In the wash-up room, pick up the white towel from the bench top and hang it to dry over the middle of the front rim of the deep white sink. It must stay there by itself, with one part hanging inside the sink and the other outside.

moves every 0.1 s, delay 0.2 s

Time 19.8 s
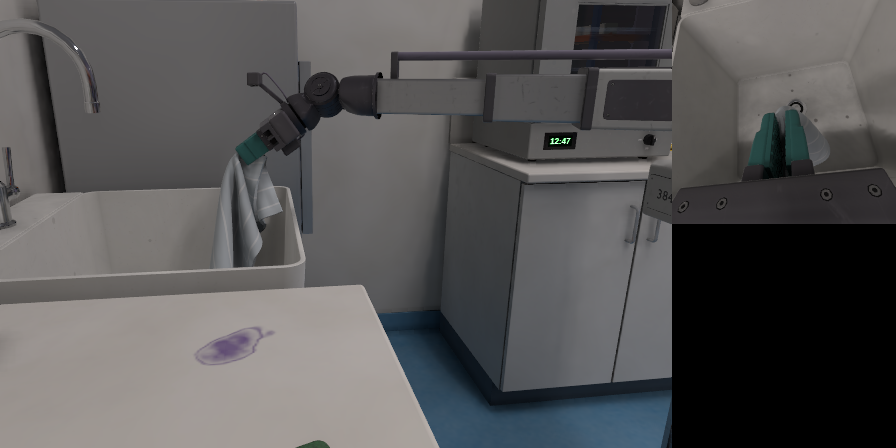C517 R455538491419558489486500599008e519510490

R546504507501500497500
R546504507501500497500
R546505506500499497500
R544505506500499497500
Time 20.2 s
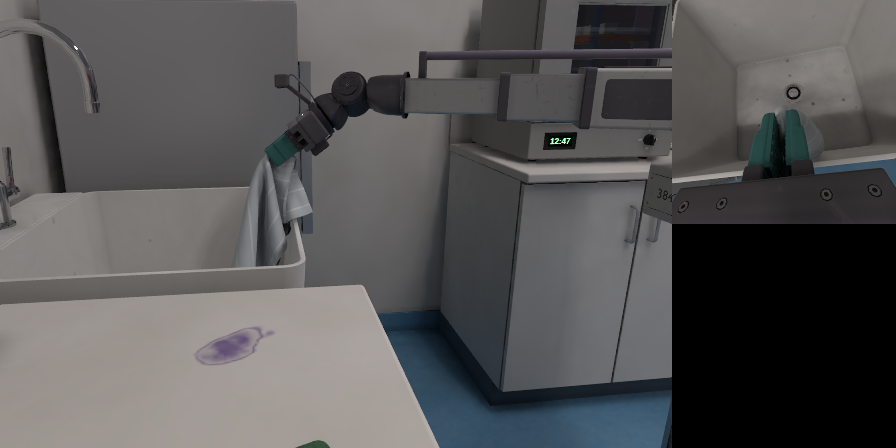C517 R471539493421560489486500599008e533510491

R536505505500500497500
R526504503
R514502502
hold
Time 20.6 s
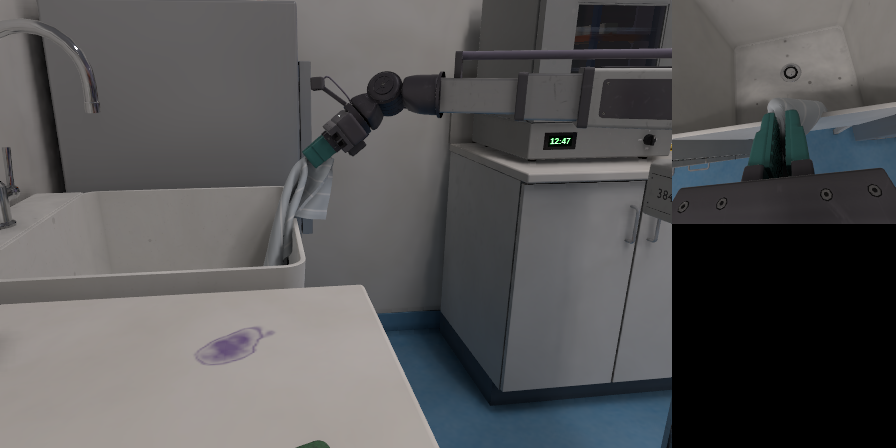C517 R488541496423563489486500599008e548510492

hold
hold
hold
hold
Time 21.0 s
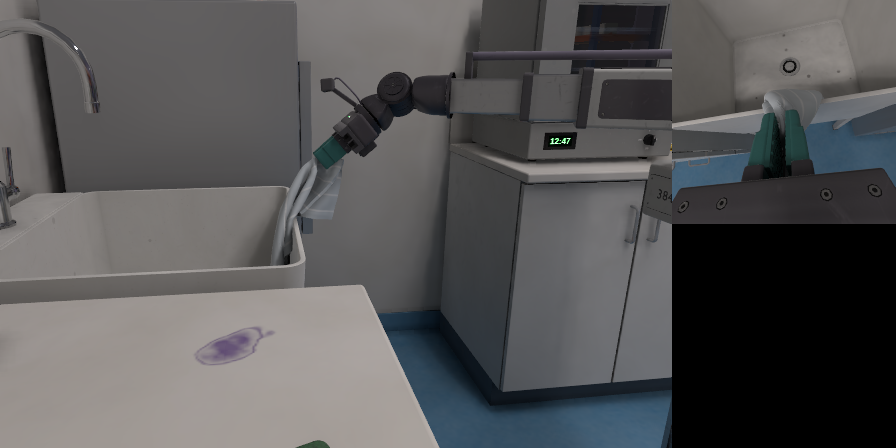C517 R491541496424564489486500599008e552510493

R500503500
R500508500e499508500
R500515500e499515500
R500522500e499520500
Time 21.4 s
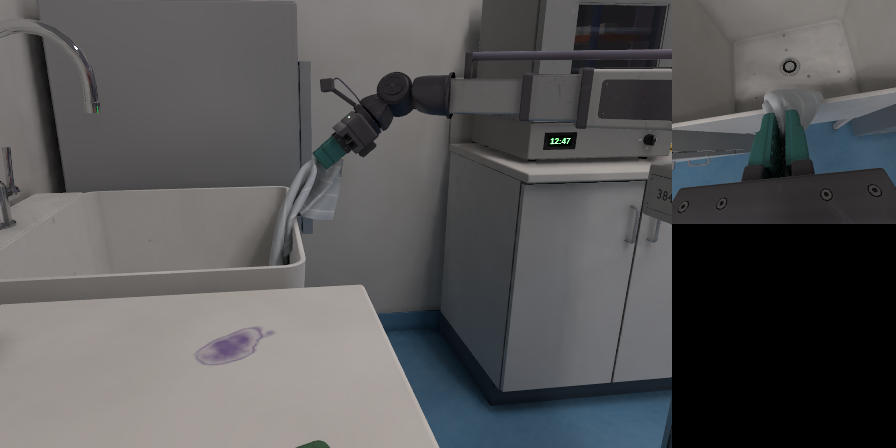C517 R491542496424564489486500599008e552511493

R500528500e498524500
R500533500e497525500
R500532500e497525500
R500529500e499524500
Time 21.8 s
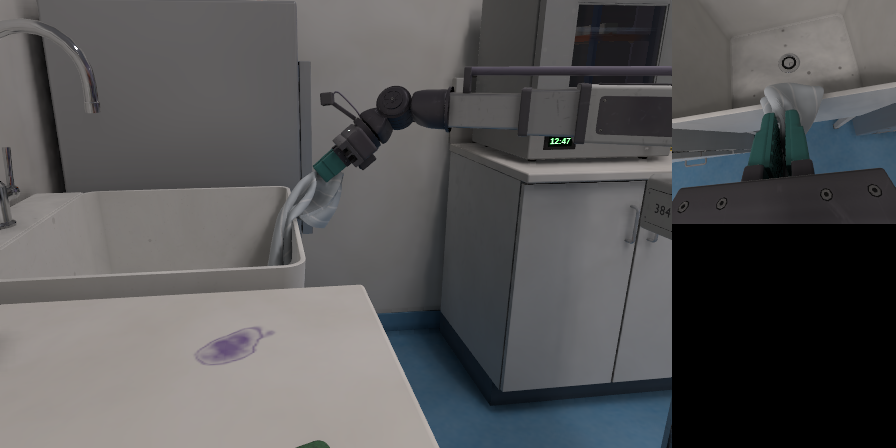C517 R491549496424564489486500599008e552518493

R500529500e499524500
R500528500e499524500
R500528500e500524500
R500528500e500524500
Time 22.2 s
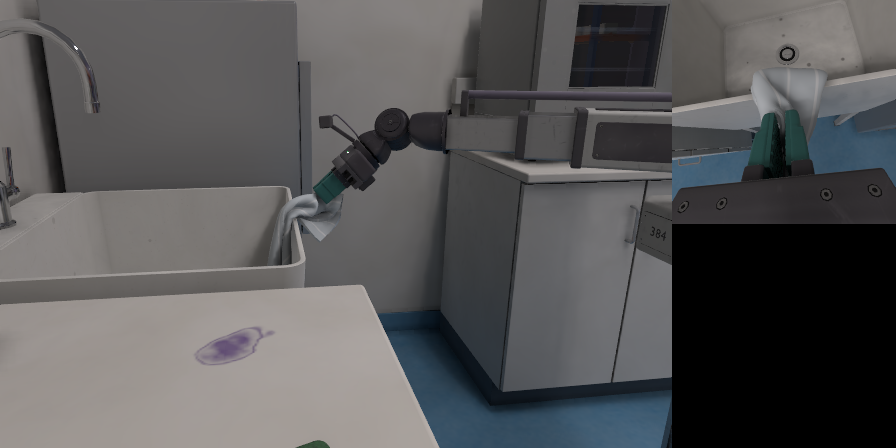C517 R491560496425565489486500599008e551528493

R500529500e499524500
R500530500e499524500
R500529500e499524500
R500528500500500502500e500525500
